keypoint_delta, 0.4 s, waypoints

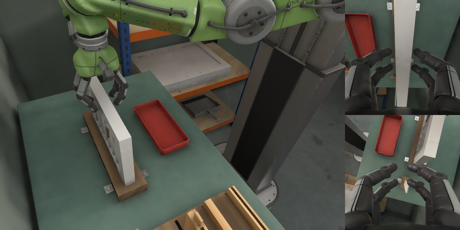R -210 374 674, 35 87 -35, -71 0 -70, 18, tips 18 -17 147, 18 17 146, -18 17 147, -18 -17 147. L -149 407 467, 0 100 0, -87 0 -49, 39, tips 18 28 147, 18 -27 147, -18 -27 146, -18 27 147. Base. Camera 613, 4 69 72, 100 -6 0

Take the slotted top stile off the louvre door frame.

R499500501504501502498501496t500500500i500500500m500500500r500500500 L500500500514500508485500492t500491500i500508499m500508500r500492500 B500500500
